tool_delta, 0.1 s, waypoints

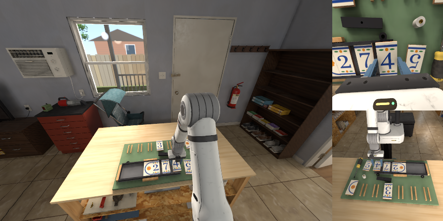R 69 697 505, -1 100 9, 99 0 15, 54. Camera 749, 0 48 88, 100 0 0

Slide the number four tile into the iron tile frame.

R500500502500500501491
